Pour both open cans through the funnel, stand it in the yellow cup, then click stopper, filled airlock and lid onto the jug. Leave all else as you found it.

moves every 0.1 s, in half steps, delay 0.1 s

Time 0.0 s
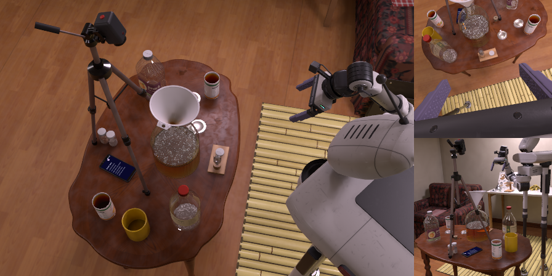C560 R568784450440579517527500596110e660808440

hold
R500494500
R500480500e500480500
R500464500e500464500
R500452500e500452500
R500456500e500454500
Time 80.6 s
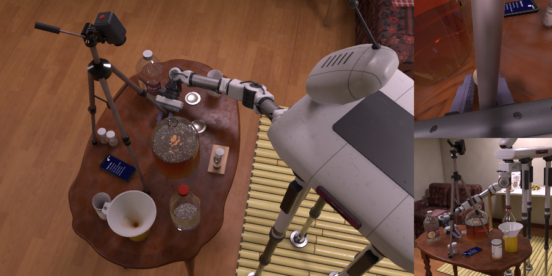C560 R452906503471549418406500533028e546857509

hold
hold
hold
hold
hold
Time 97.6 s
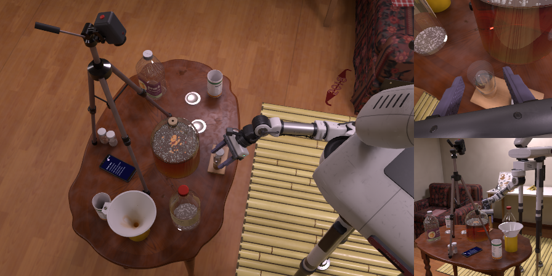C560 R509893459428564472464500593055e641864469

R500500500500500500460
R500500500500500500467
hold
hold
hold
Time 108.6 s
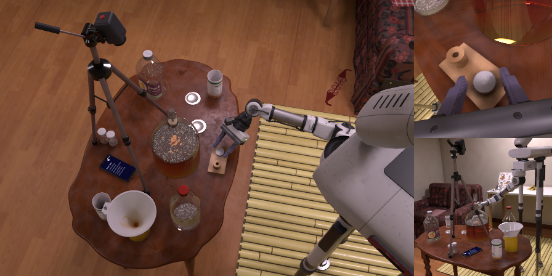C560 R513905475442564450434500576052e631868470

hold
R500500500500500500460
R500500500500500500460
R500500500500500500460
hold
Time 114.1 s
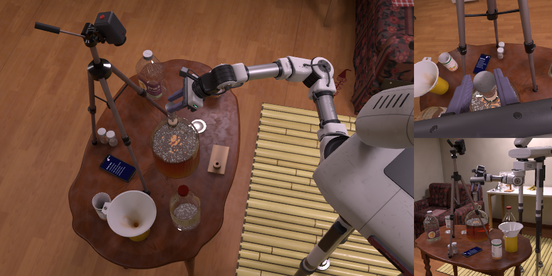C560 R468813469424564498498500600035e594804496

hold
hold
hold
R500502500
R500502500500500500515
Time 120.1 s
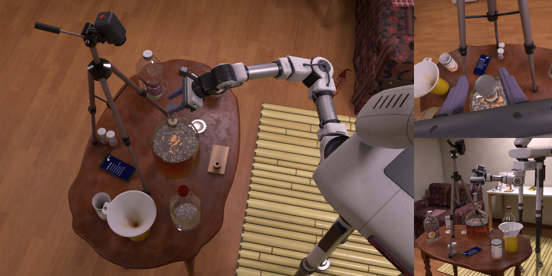C560 R467812469423564498498500600061e594804496

hold
R502510500
R504526499
R506546499
R502562500
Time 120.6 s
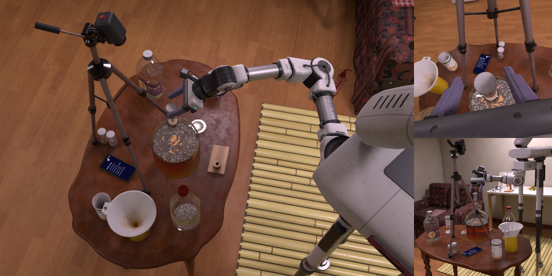C560 R468816469423564498498500600066e595805496

R500572500
R498574500
R498564500
R500550498
R500536498
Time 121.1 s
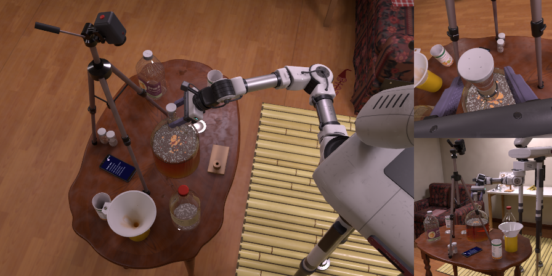C560 R468832469423564498498500600066e597814496

R500528500
R500520502
hold
R500502500
hold
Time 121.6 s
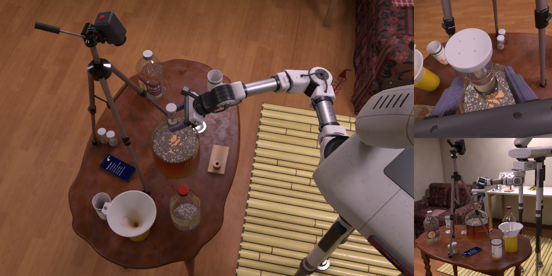C560 R468838469423564498498500600066e597818496

hold
R500500500500500500460
R500500500500500500460
R500500500500500500460
hold
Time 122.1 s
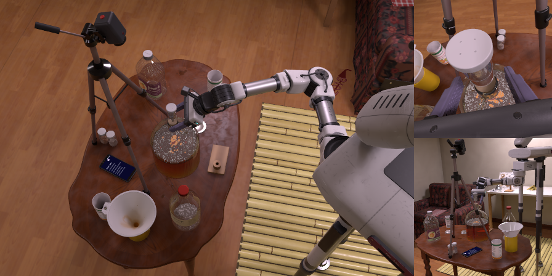C560 R468837469423564498498500600062e597818496

R500500500500500500460
R500500500500500500460
hold
hold
hold
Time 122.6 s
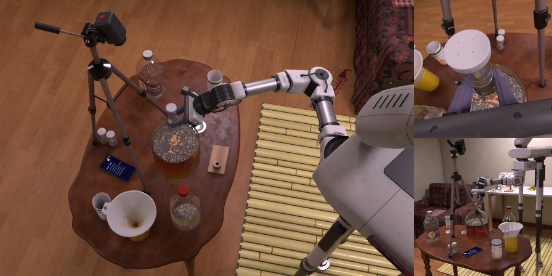C560 R468837469423564499498500600033e597818496

hold
R499508496
R497514496
R497516496
hold
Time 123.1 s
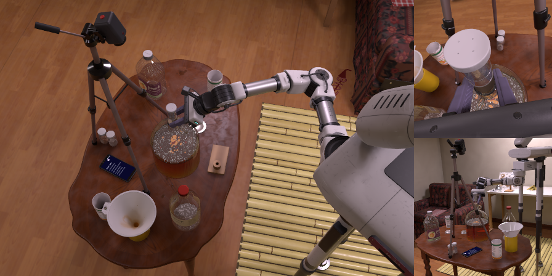C560 R467837469423563499498500600033e597818496

hold
R500508498
R500502500
R500500500
hold
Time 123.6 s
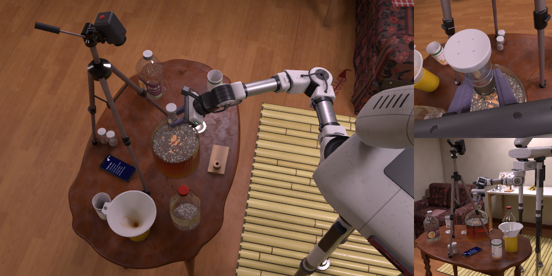C560 R467837469423564499498500600033e598818496

hold
R500500500500500500533
hold
hold
hold
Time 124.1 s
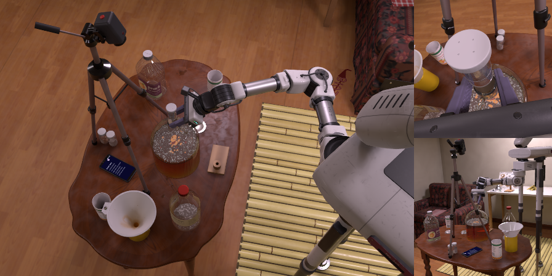C560 R468837469423564499498500600043e597818496

hold
hold
hold
hold
R500500500500500500504
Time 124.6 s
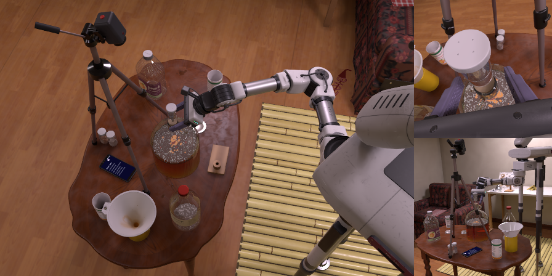C560 R468837469423564499498500600066e597818496

hold
hold
hold
hold
hold
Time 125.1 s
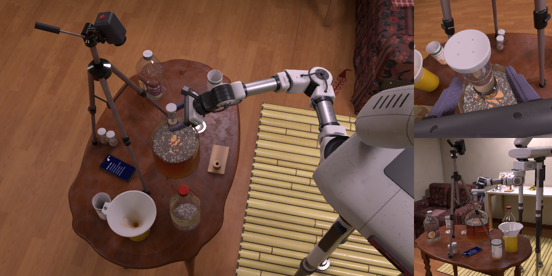C560 R468837469423564499498500600070e597818496

R508486500500500500540
R520468500
R537442501
R549426502
R558416502
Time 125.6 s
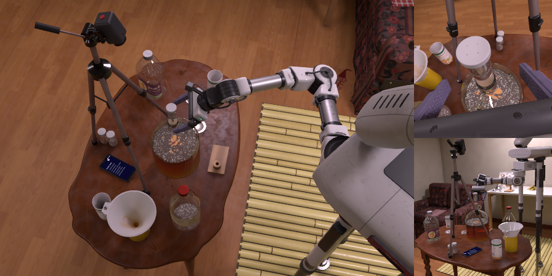C560 R473830469423564499498500600110e600815496

R562414502
R560414502
R556422503
R544440503
R529458502
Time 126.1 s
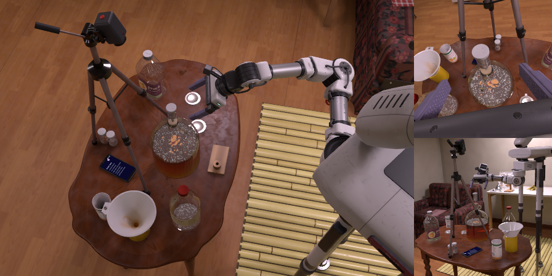C560 R487809470423564499498500600110e612805495

R513478502
R504492499
hold
hold
hold
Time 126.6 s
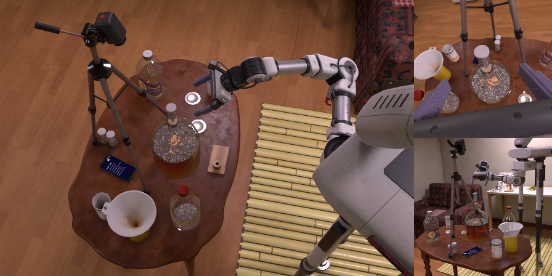C560 R490805470423564498498500600110e615803495

hold
hold
hold
hold
hold
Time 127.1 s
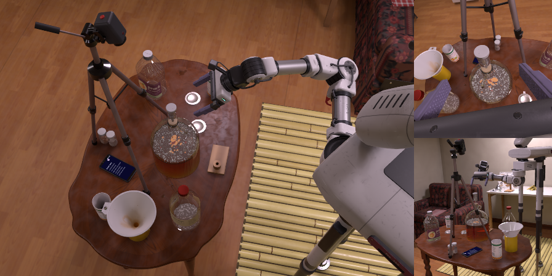C560 R490805470423564498498500600110e615803495

hold
hold
hold
hold
hold
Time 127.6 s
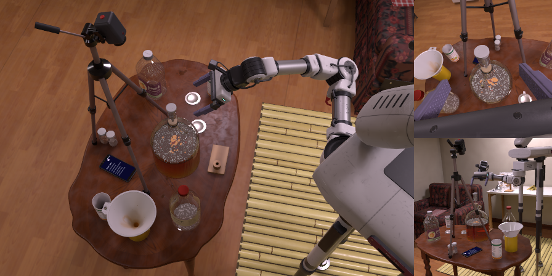C560 R490805470423564498498500600110e615803495

hold
hold
hold
hold
hold
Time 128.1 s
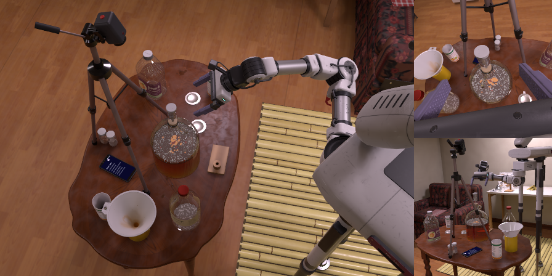C560 R490805470423564498498500600110e615803495

done
